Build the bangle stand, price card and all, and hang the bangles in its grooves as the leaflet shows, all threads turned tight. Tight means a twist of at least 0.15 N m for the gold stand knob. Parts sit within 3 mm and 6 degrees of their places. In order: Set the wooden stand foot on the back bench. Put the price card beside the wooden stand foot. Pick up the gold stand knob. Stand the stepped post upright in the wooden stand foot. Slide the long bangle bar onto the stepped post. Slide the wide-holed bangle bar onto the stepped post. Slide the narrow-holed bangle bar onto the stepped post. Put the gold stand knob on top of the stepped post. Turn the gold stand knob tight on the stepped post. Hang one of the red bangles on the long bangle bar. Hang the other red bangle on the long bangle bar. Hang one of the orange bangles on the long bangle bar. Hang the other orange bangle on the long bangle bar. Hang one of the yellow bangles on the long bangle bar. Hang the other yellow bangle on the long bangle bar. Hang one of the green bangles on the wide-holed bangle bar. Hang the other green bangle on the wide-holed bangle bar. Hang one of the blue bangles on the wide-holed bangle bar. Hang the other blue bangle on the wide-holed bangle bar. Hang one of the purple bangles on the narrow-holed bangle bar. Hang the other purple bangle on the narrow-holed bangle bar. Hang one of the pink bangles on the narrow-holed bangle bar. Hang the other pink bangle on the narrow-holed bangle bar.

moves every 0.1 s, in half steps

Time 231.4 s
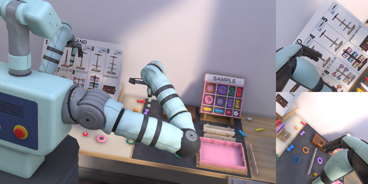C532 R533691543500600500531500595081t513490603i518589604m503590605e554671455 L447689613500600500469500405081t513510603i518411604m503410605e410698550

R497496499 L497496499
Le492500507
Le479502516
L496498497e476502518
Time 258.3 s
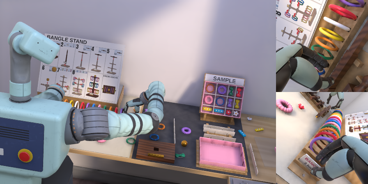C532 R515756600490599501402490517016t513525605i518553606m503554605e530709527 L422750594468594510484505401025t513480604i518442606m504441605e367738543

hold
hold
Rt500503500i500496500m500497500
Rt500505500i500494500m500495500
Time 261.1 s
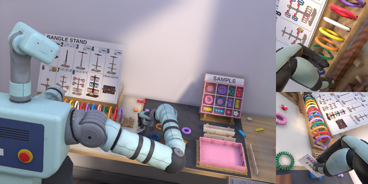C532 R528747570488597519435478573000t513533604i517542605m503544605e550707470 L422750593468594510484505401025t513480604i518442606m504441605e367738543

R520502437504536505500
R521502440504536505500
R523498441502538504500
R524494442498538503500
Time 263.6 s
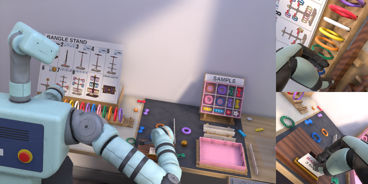C532 R545750535502599511517489598000t513533604i518542605m504544605e541700434 L422750593468594510484505401025t513480604i518442606m504441605e367738543

R498510499
R498510499
R498504499
hold
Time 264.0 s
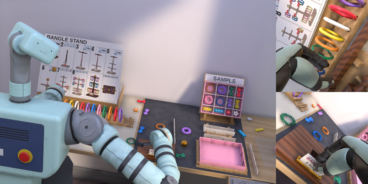C532 R545752535503599511518488598000t513533604i518542605m504544605e540702434 L422750593468594510484505401025t513480604i518442606m504441605e367737543

Rt502514495i499491497m500495498
hold
Rt502511496i499493497m500496498
Rt500504499i499498499m500499499
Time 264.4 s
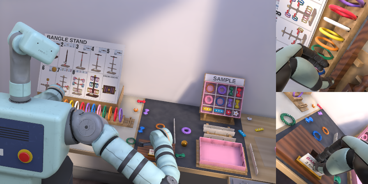C532 R545752535503599511518488598000t513533604i519543606m504544605e540702434 L422750593468594510484505401025t513480604i518442606m504441605e367737543

Rt499500500i499501500m500501500
Rt499499500i500501500m500501500
Rt500498500i500502500m500502500
Rt500498500i500502500m500502500
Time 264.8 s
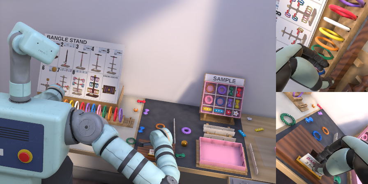C532 R545752535503599511518488598002t513531605i519545606m504546605e540702434 L422750593468594510484505401025t513480604i518442606m504441605e367737543

Rt500495500i500507500m500505500
hold
hold
Ri499502499m500502500
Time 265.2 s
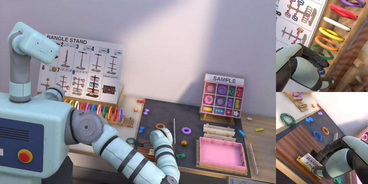C532 R545752535503599511518488598012t512527605i519551606m504551605e540702434 L422750593468594510484505401025t513480604i518442606m504441605e367737543

R498494499500502500500i499502499m500502500
R504472505500504500500t500494500i499507500m500507500
R517452515500506500500t500488499i500512500m500512500
R537458532497512501500i500511500m500511500
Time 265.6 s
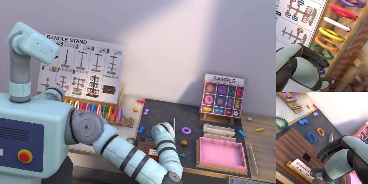C532 R548746538503599511522489597028t512519604i518560605m504560605e542699436 L422750593468594510484505401025t513480604i518442606m504441605e367737543

R557472549494514501500t500492500i500507500
R567484558493508500500m500503500
R571492556493500500500
R573494553494492501500e528476572
